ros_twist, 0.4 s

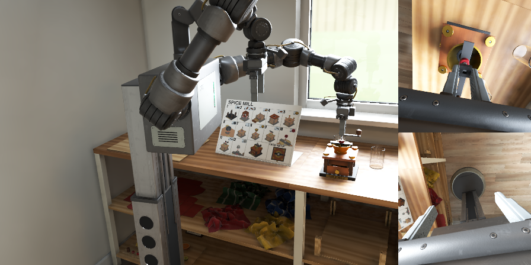R 316 -20 468, 0 0 -100, 0 -100 0, 110. L 610 417 196, 0 0 -100, 16 99 0, 21. Base. Camera 525 -1216 755, -32 89 -33, 95 31 -6

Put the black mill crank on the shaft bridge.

right_twist: {linear: {x: 0.000, y: 0.000, z: 0.000}, angular: {x: 0.00, y: 0.00, z: 0.00}}
right_gripper: {position: 0.110}
left_twist: {linear: {x: -0.001, y: -0.001, z: -0.011}, angular: {x: 0.00, y: 0.00, z: 0.00}}
left_gripper: {position: 0.000}
cmd_vel: {linear: {x: 0.000, y: 0.000}, angular: {z: 0.000}}
